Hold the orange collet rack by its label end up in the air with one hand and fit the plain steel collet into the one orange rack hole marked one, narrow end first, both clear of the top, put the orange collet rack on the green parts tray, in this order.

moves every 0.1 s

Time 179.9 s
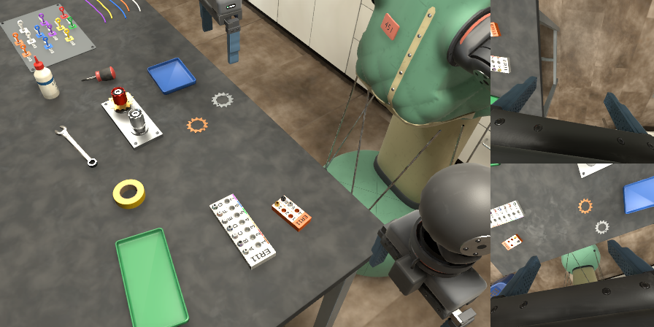C551 R487638441500600500455500589110e464603563 L552645309500600500545500411110e676617317

R501499502500500500460 L501498502500500500460
R502500500500499500460 L500499505501498500460
R503501498500497500460 L498501509503494500460
R505502496500494500460 L495505516506489499478
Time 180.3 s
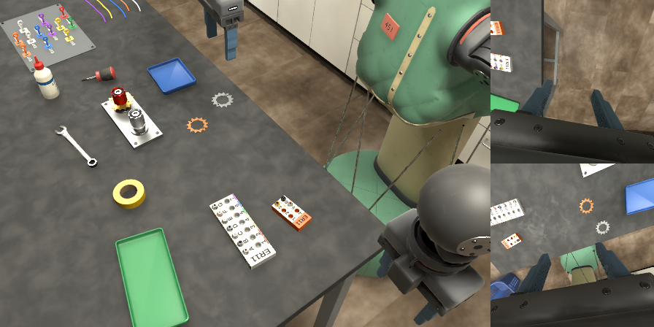C551 R488638440500600501452500588070e463603562 L552645312500600503551503414060e675617317

R506504495500492500460 L493508524510483498500
R509506493500490500460 L491511529513478498500
R511507490499487500460 L490511531514476498500e490496499
R513509488499485500470 L490511533514476498500e491504497
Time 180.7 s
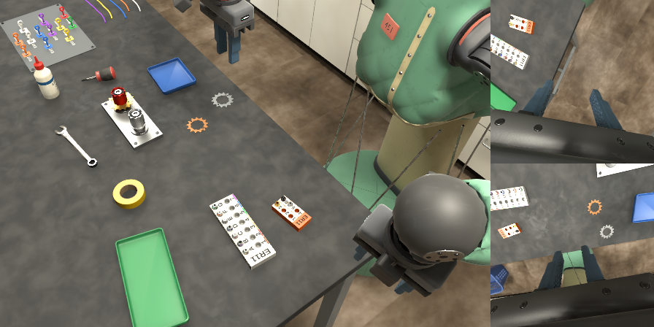C551 R492642435500600500438500578030e462606558 L547651324500598522576515437061e673617317

R514510487500484500500 L489511534514475498500e492513495
R515510485500482500500 L488513534515474498500e494511496
R514511485500482500500 L488512533515475498500e496510497
R514511487500483500500 L488511532515475498500e499514497
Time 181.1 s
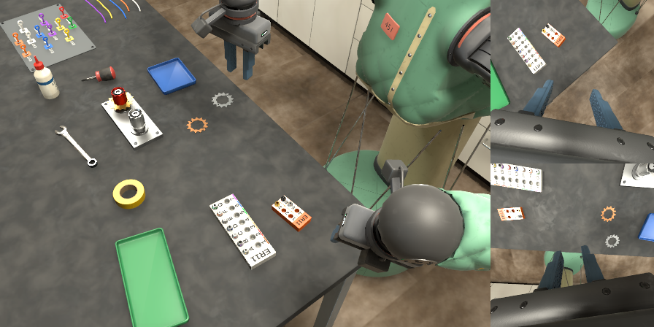C551 R498647428500600501419500559028e461609549 L542657338491591541594521474061e673622315

R514510487499483500500 L487511533515475498500e500515497
R514510486499482500500 L487510533515475499500e502513498
R514510486500482500500 L487511532515475499500e504510499
R515510485500483500500 L487513532515474498500
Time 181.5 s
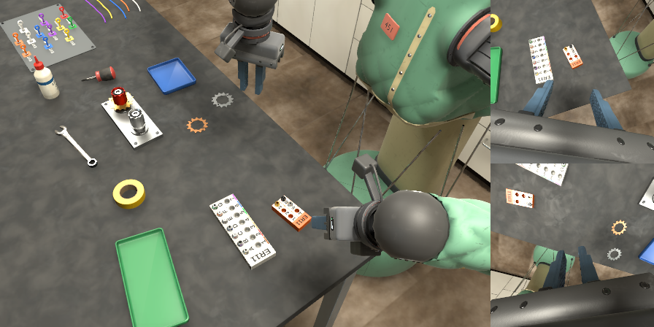C551 R504652422500600500406500535021e461613540 L536663352476581554597519516061e675628315

R514510485500483500500 L486513531515474498500
R513511487500483500500 L486518530515475498500
R512509489499485500500e501509480 L486524529514475498500
R511508490499487500500 L488529527513477499500
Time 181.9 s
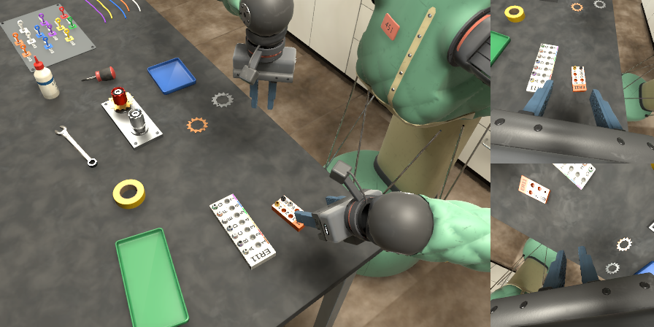C551 R509657415500600500401500512021e461616532 L530672364457570558584507554061e678633315

R509506492500490500500 L490532523511481499500
R507504494500493500500 L493529516508486500500
R505502496499494500500 L496521510504492500500
R503501498499496500500 L499511505502496500500
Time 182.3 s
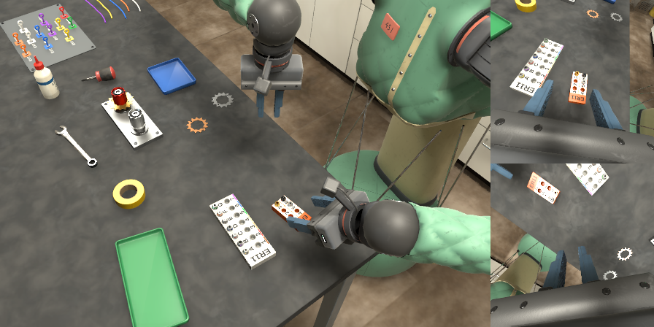C551 R512659412500600500400500501021e461618527 L527684370448564556574500568061e679637314

L500503503
hold
R501498502 L501498501
hold
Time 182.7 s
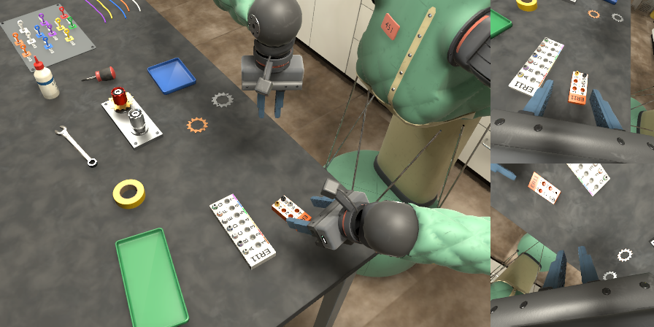C551 R512659412500600500400500500021e461618527 L527684370448564556573500568061e679637314

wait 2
R501498502 L501497502
R501497503
hold
L500498502
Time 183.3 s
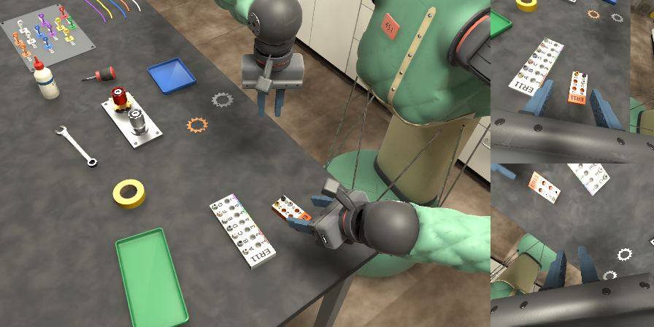C551 R512659413500600500400500500021e461618527 L527684370448564556573500568061e680637314

R500499501
L501499502
L502503504
L503508507
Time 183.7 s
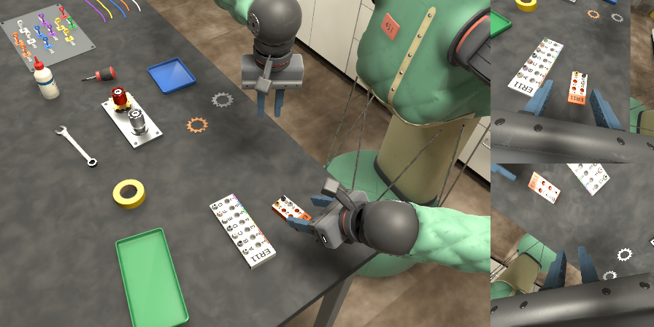C551 R512659412500600500400500500021e461618527 L527684371448564556573500568061e679637314

L505515511499500500500e497508498
L507520513e496512499
L506522512
L503520508
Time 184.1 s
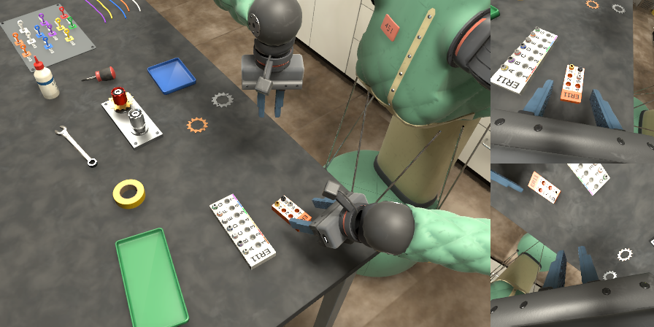C551 R512659412500600500400500500021e461619527 L530693375448564556573500568061e680641314

L500517505
L500515504
L500513503
L500510502
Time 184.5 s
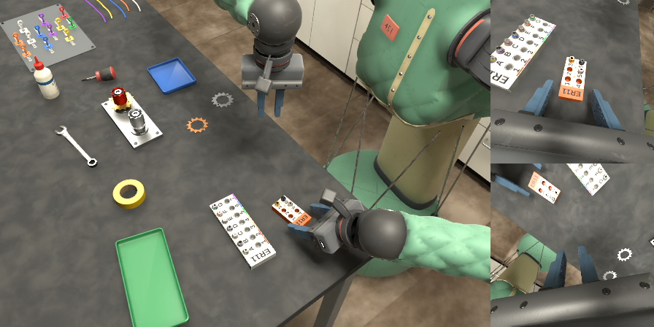C551 R512659412500600500400500500021e461619527 L529701376448564556573500568061e678642314

L500505501
hold
hold
L501498502500500500460
L500498502500500500460
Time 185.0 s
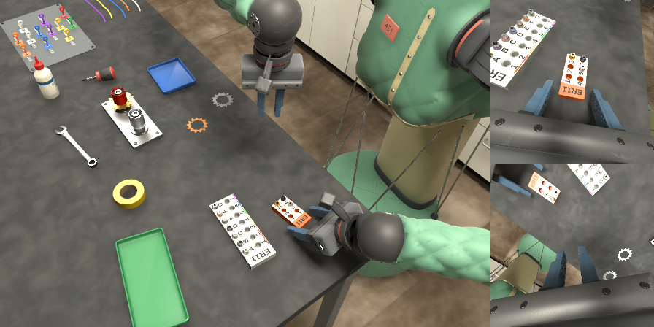C551 R512659412500600500400500500021e461619527 L529702376448564556573500568061e678643314

L500498501500500500460
L501498501500500500460
L501498501500500500461
hold
hold
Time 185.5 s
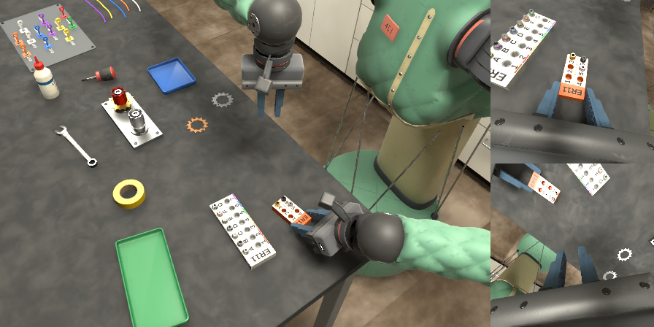C551 R512659412500600500400500500021e461619527 L529702376448564556573500568039e678643314

L500493502
R501499501 L500486502
R502500498 L499476503500502500500
R502502494 L497468504500505500500
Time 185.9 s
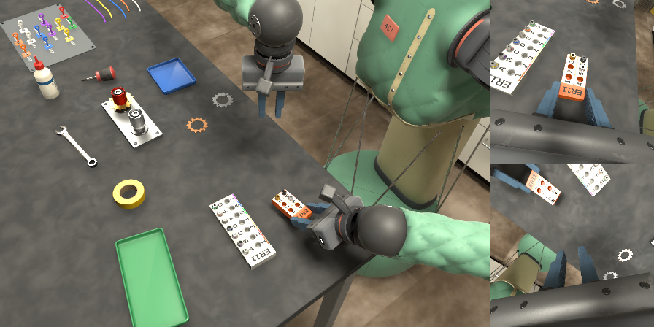C551 R512659411500600500400500500021e461619527 L529695377449564557574500567039e678642314

R503504488e503501483 L490468507500512500500
R503506483 L484471511500520500500
R503508482 L481477514500524500500
R504509482 L480484514500525500500
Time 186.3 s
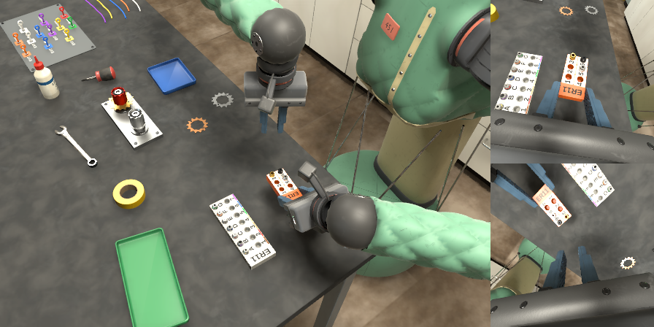C551 R513663404500600500400500500021e463619520 L522684381468565569591500542039e663635312

R505509484 L481486513500524500500e442486497
R504511487500500500500 L482487512500524500500e443486499
R503512490 L485488511500521500500e448491501
R502513493 L488490510500517500500e456495502
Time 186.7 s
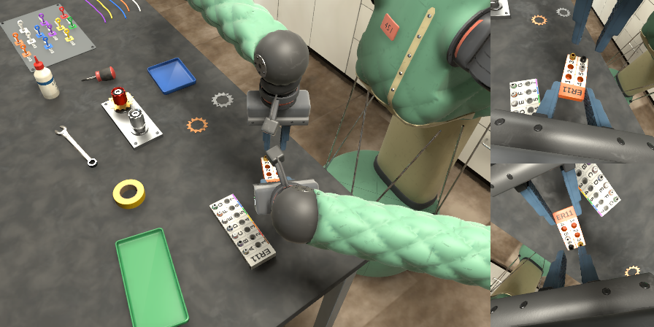C551 R515669398500600500400500500021e464622513 L514680385493565576600500509039e641629311

R501510496 L492493506500511500500e469497502
R501507498 L495495504500507500500
R501503500 L498497503500504500500
L500498502
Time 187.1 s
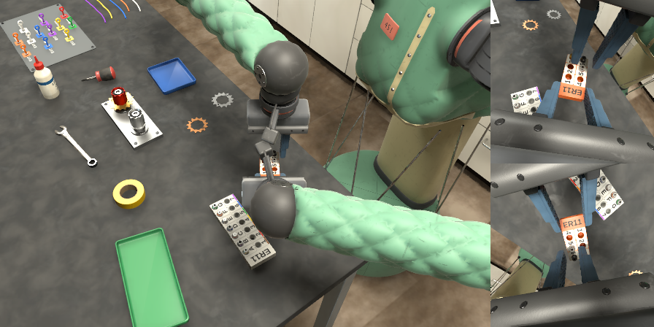C551 R515672396500600500400500500021e464624512 L512678387501565576600500499039e633627312

hold
hold
R501503502
R501507502499501500500
R501509502
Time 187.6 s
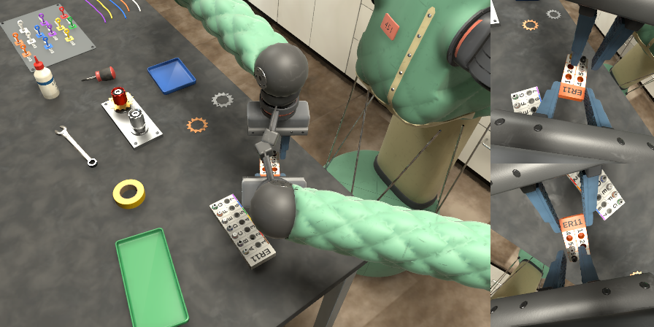C551 R515674397500600500400500501021e464625512 L512678387501565576600500499039e633627312

R501508502
R501507502
R500505501
R500502501
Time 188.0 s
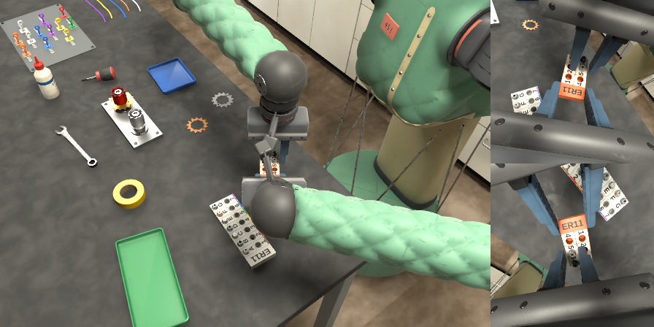C551 R515677397500600499400500501021e463627512 L512678387501565576600500499039e633627312

hold
R501498502499500500479
hold
R500499501500500500500
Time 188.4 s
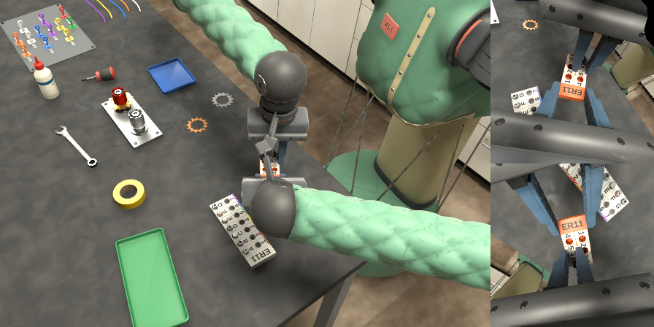C551 R515677397500600499400500501010e463627513 L512678387501565576600500499039e633627312

R500499501
hold
hold
R501494501
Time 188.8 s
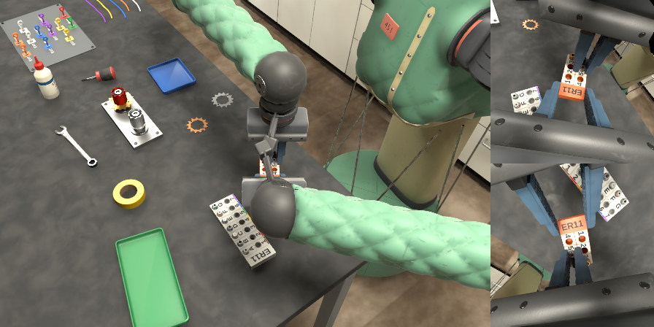C551 R515677397500600499400500501010e463627512 L512678387501565576600500499039e633627312

R501490501 L500498502501500500500
R499488500
R497489499
R494492495 L501498501
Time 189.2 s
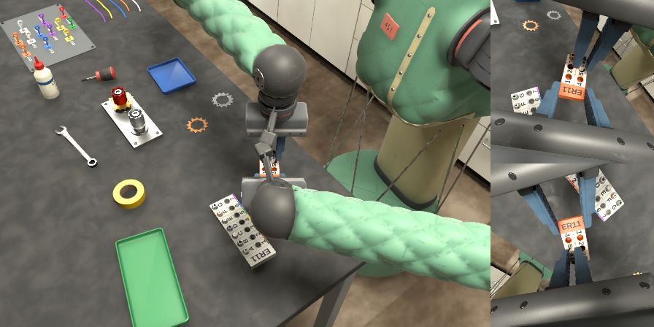C551 R514673396500600499400500501010e463625512 L512678387501564577600500500039e633628312

R490496491
R490500491
R493502493
R496501497
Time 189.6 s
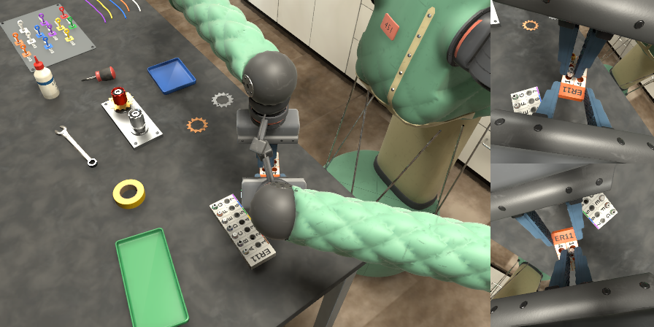C551 R510674392500600499400500501010e464626510 L512679387501564577600500499039e633628312

hold
hold
hold
R501499501
R501501501501500500500
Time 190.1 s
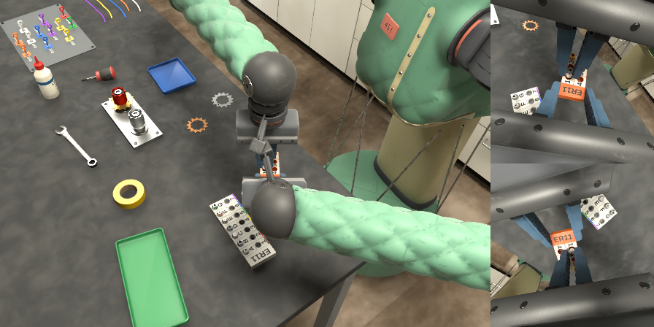C551 R510674392500600499400500501010e464626510 L512678387501564577600500499039e633628312

R501503501502501499500
R501503502
R500504502
R500504502
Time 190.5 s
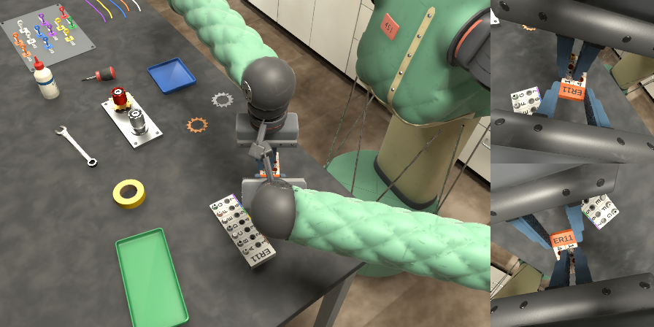C551 R510676392501600501400501502010e464627509 L512678387501564577600500500039e633628312

R501503501
R501501501
R501501501
hold
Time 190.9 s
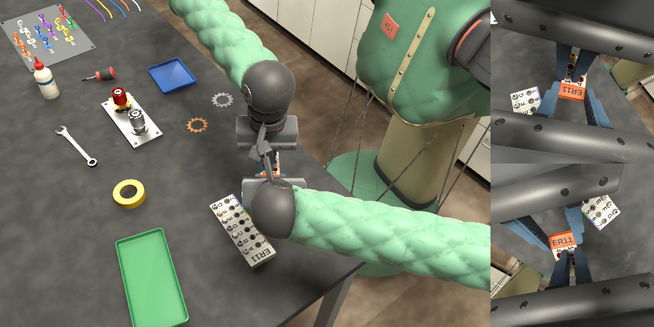C551 R510678392501600501400501502010e464628509 L512679387501564577600499499039e633628312

hold
hold
R501499502500500500510
hold
hold
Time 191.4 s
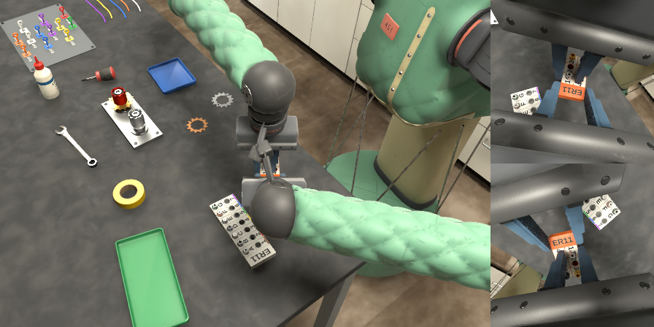C551 R510678392501600501400501502020e464628509 L512678387501564577600500499039e633628312

hold
R500495501
R500488501
R503481504e502492499
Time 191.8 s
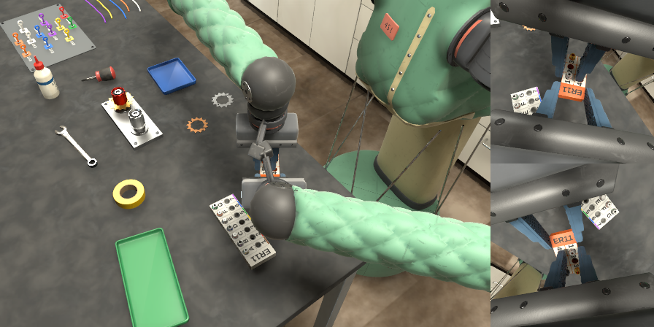C551 R510675392501600501400501502020e464627509 L512678387501564577600500500039e633628312

R506476509
R512476519 L498498500
R521481531 L494498496499499500500
R526485538499500500500 L487499490499497500500
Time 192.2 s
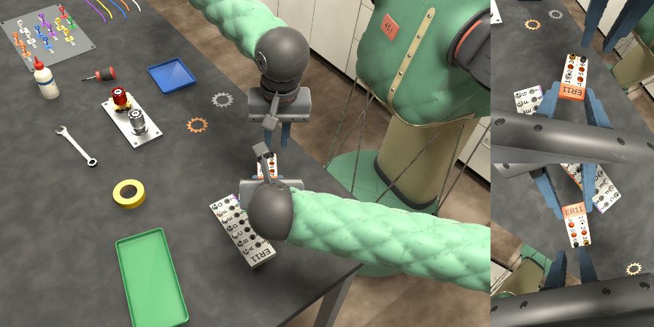C551 R517666402501600501400501502020e464622514 L510678385500565576600500501039e632628312

R527487540e496493519 L479500483500496500500e484501502
R526488537500500500500 L473500477500495500500e480501502
R525489535500500500500 L468500472500494500500e475501503
R521491529 L464501469500493500500e474504503
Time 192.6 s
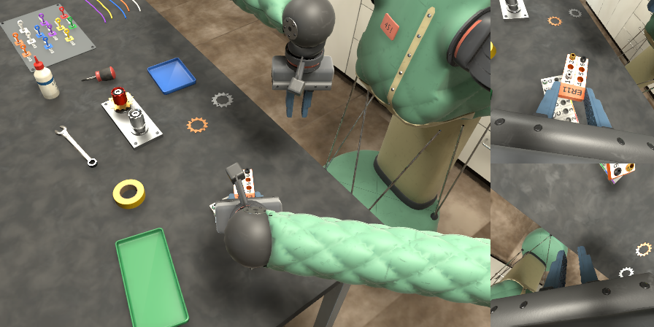C551 R527662417500600499400500502020e462617523 L497679374494564576600499509039e626627313

R514494520500500500500 L462501469499493501500e471505504
R508496512 L462502468499493501500e471515503
L463501468500493500500e469516504
R501498502 L463501467500492500500e470520504
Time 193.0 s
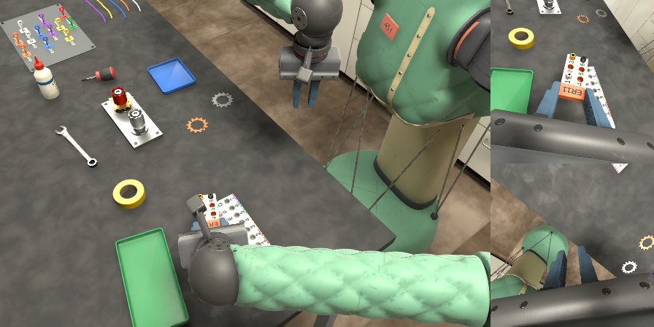C551 R530661421500600500400500502020e462615526 L481680359486564575598499519039e616631314

L462500468499492501500e467522505
L462501468499493501500
L462502469500493500500e462520510
L466506472500493500500e465521510
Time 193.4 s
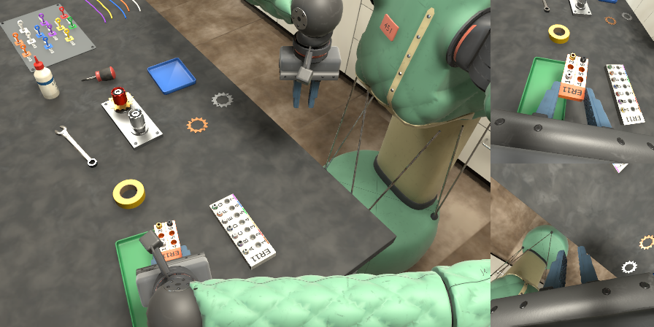C551 R530661421500600500400500502020e462616526 L464682344478564573596500529039e604638317

L471515475500494501500
L479521482499495501500
L488527490
L495524497
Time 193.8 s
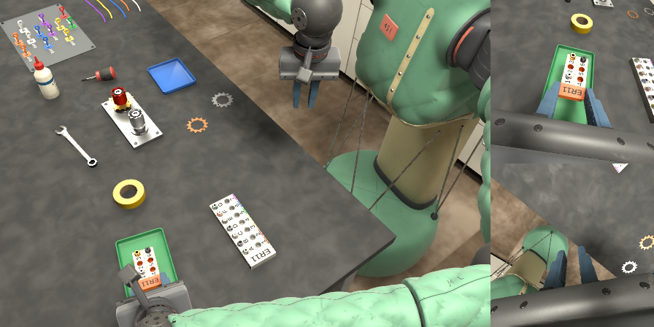C551 R530661421500600500400500502020e462616526 L456692337474565571594500534039e596644319

L499518500
L500509501
hold
hold
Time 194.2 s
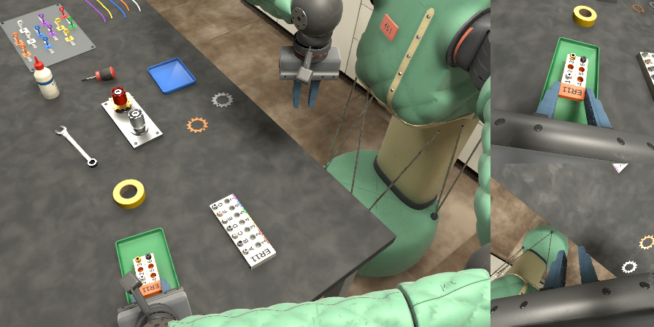C551 R530661421500600500400500502020e462615526 L455696337474565571594501534039e595647319

hold
L501499502e491502504
L502501502501500500500
L503503502501501500500
L502504502
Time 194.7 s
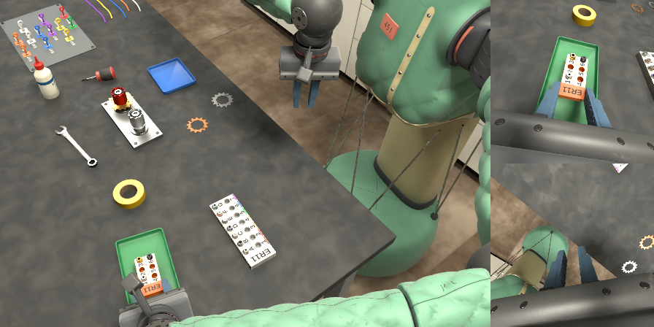C551 R530661421500600500400500502020e462615526 L456698337474564572594500534039e595647319

Re499505499 L501503502e489513504
Re499505499 L501503501e490516504
L501504501e491516504
Re499506497 L501503501e490512504
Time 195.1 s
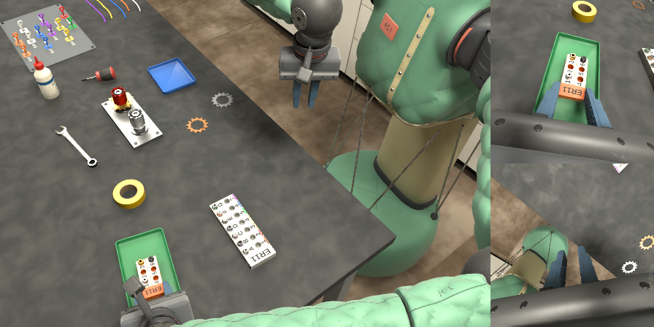C551 R530661421500600500400500502020e462615526 L456700337474564572594500533039e595651319

L501503502
L500503502
R500499501 L500498501
hold
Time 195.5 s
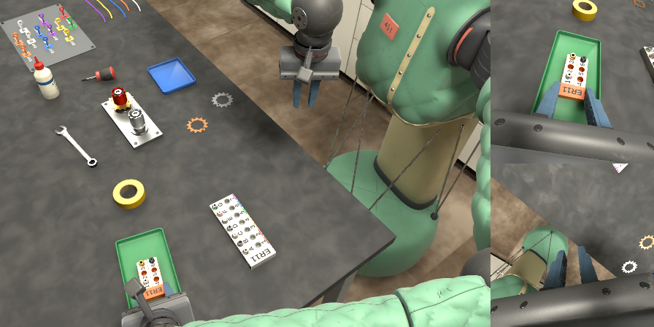C551 R530661421500600500400500502020e462616526 L456701337474564572594500533039e595652319

hold
L501498502
hold
hold
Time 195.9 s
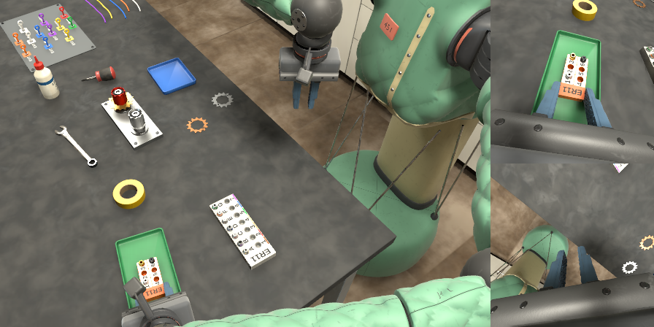C551 R530661421500600500400500502020e462616526 L456701337474564572594500534039e595652319

L500499501500500500513
hold
hold
L501499502
L501497502
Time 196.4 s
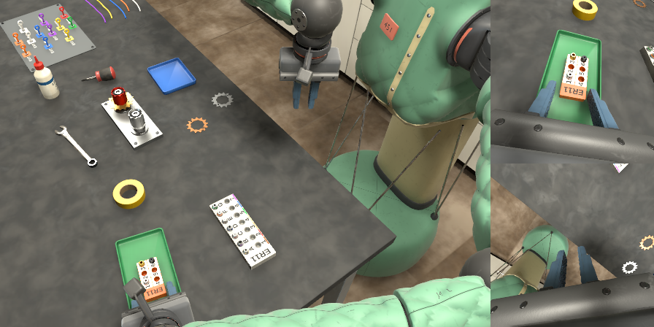C551 R530661421500600500400500502020e462616526 L456701337474564572594500534052e595652319

L501492500
R501498502 L502485498
L503475493
L505468489
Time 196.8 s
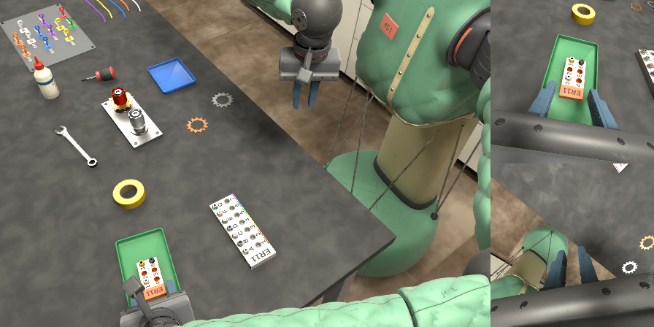C551 R530661421500600500400500502020e462616526 L456696336474564572594500534052e596650319

Re499505498 L507466484e492489503
L507469482
L506474485
L504483491
